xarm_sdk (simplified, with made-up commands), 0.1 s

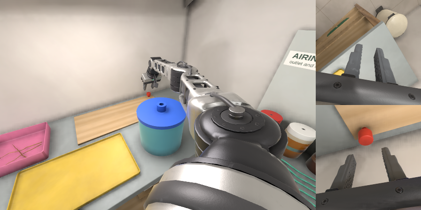R 501 -727 940, 42 -27 -87, 55 84 0, 46. L 410 273 1087, 24 5 -97, 95 19 24, 22. Base. Head -62 33. Camera 82 -78 1309, 40 -74 -55, -88 -47 0
right.set_servo_cartesian([501.2, -727.2, 939.9, 179.8, 29.8, 146.5])
right.set_gripper_position(352)
left.set_servo_cartesian([410.3, 272.9, 1086.9, 165.9, 0.2, 101.5])
left.set_gripper_position(169)
base.move(0.0, 0.0, 0.0)
head.move(-61.7, 33.4)

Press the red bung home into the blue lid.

right.set_servo_cartesian([501.2, -727.6, 939.6, 180.0, 30.0, 146.6])
left.set_servo_cartesian([410.3, 273.0, 1086.8, 165.9, 0.2, 101.5])
